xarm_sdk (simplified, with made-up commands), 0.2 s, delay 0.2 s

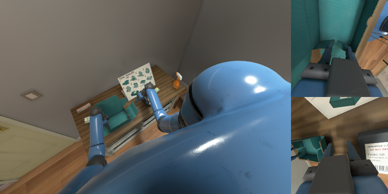R 524 -265 92, 23 36 -90, -3 -93 -37, 46. L 489 87 76, -6 1 -100, -100 4 6, 46. Base. Camera 83 -40 908, 45 -31 -84, -57 -82 0
right.set_servo_cartesian([523.6, -265.3, 92.3, -157.5, -12.0, -6.5])
right.set_gripper_position(414)
left.set_servo_cartesian([488.9, 86.5, 76.0, 176.6, 0.3, -92.4])
left.set_gripper_position(412)
base.move(0.0, 0.0, 0.0)

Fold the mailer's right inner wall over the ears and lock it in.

right.set_servo_cartesian([525.9, -259.3, 88.5, -156.7, -12.2, -6.9])
left.set_servo_cartesian([489.8, 87.0, 62.8, 176.9, 0.0, -92.1])
left.set_gripper_position(415)
